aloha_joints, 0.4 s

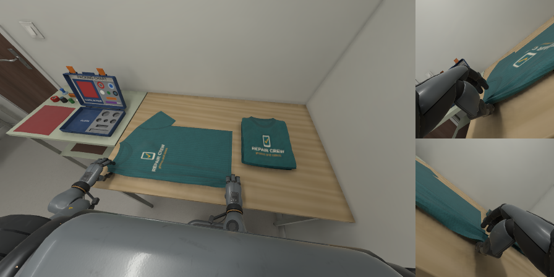R joints -7 38 -72 99 -76 -65 114, 347 -69 830, 55 0 -83, 83 -1 55, 36, tips 17 21 123, 26 73 125, 6 73 124, -15 73 121. L joints -37 56 -12 86 40 29 13, 354 554 831, 55 0 -84, -84 0 -55, 37, tips 17 -20 124, 26 -73 125, 6 -73 125, -15 -73 121. Torso joints 775. Base. Head 7 54. Camera 122 9 1520, 58 7 -81, 12 -99 0
[-0.648, 0.981, -0.203, 1.500, 0.694, 0.500, 0.230, 0.39, 0.017, -0.020, 0.124, 0.026, -0.073, 0.125, 0.006, -0.073, 0.125, -0.015, -0.073, 0.121, -0.128, 0.657, -1.256, 1.725, -1.328, -1.139, 1.991, 0.38, 0.017, 0.021, 0.123, 0.026, 0.073, 0.125, 0.006, 0.073, 0.124, -0.015, 0.073, 0.121, 0.775, 0.000, 0.000, 0.000, 0.122, 0.950]

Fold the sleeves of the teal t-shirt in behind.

[-0.670, 0.993, -0.191, 1.524, 0.696, 0.472, 0.237, 0.37, 0.017, -0.020, 0.124, 0.026, -0.073, 0.124, 0.006, -0.074, 0.124, -0.015, -0.073, 0.121, -0.142, 0.663, -1.253, 1.757, -1.293, -1.129, 1.953, 0.38, 0.017, 0.020, 0.124, 0.026, 0.073, 0.125, 0.006, 0.073, 0.124, -0.015, 0.072, 0.121, 0.775, 0.000, 0.000, 0.000, 0.121, 0.950]
